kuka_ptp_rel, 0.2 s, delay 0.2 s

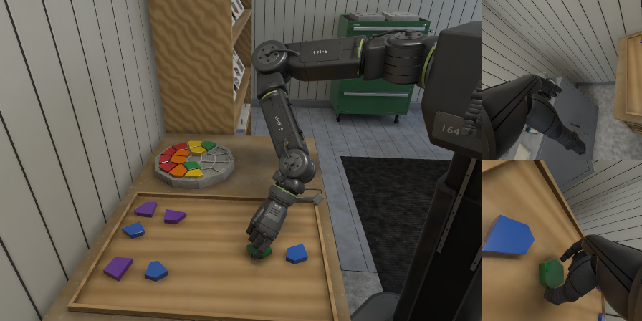R joints 81 66 -124 123 9 -49 61, 451 -277 28, 19 -33 -93, 87 50 0, 36, tips 12 6 104, 12 72 105, 6 37 62, -8 33 56, -18 33 50. L joints 154 29 -113 120 107 -71 84, 409 43 439, 0 0 -100, -100 0 0, 81, tips 13 10 103, 18 -89 104, 3 -90 105, -11 -90 102, -24 -88 86. Torso joints 763. Base. Camera 838 131 586, -54 -67 -51, -77 64 -1

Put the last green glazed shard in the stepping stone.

R: PTP_REL {A1 -0.10, A2 -0.05, A3 0.02, A4 -0.01, A5 -0.08, A6 -0.04, A7 0.07}
R: GRIP(26.5)
R: SET_thumb({thumb_x -0.1, thumb_y 3.2, thumb_z 0.0})
R: SET_index({index_x 0.0, index_y -3.5, index_z 0.0})
